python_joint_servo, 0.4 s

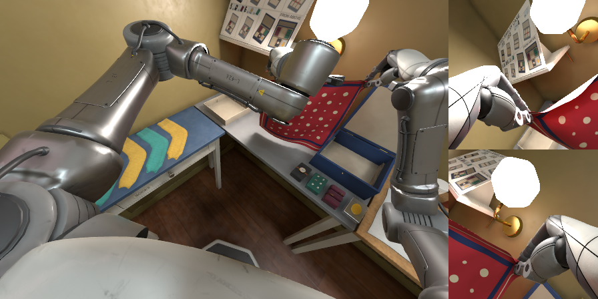R joints 40 33 -2 121 24 -82 22, 714 -295 363, 57 7 -82, 81 12 57, 0, tips 17 42 135, 19 55 136, 7 49 68, -11 47 60. L joints 94 33 -79 121 34 -116 111, 637 -6 362, 49 14 -86, -83 -24 -51, 0, tips 17 -44 135, 19 -54 135, 7 -49 68, -11 -46 60. Torso joints 691. Base. Camera 130 20 603, 60 18 -78, 28 -96 0
right.servo_j([0.691, 0.582, -0.043, 2.105, 0.421, -1.424, 0.387])
right.gripper.move(0.000)
right.move_thumb(0.017, 0.042, 0.135)
right.move_index(0.019, 0.055, 0.136)
right.move_middle(0.007, 0.049, 0.068)
right.move_ring(-0.011, 0.047, 0.060)
left.servo_j([1.633, 0.578, -1.375, 2.105, 0.593, -2.017, 1.942])
left.gripper.move(0.000)
left.move_thumb(0.017, -0.044, 0.135)
left.move_index(0.019, -0.054, 0.135)
left.move_middle(0.007, -0.049, 0.068)
left.move_ring(-0.011, -0.046, 0.060)
torso.move(0.691)
base.move(0.000, 0.000, 0.000)

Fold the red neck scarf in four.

right.servo_j([0.724, 0.664, 0.040, 1.884, 0.849, -1.225, 0.081])
right.move_thumb(0.023, 0.083, 0.112)
right.move_index(0.027, 0.017, 0.112)
right.move_middle(0.007, 0.048, 0.068)
left.servo_j([2.054, 0.373, -1.610, 2.059, 1.177, -2.024, 2.471])
left.move_thumb(0.023, -0.086, 0.112)
left.move_index(0.026, -0.015, 0.111)
left.move_middle(0.007, -0.048, 0.068)
left.move_ring(-0.011, -0.046, 0.061)
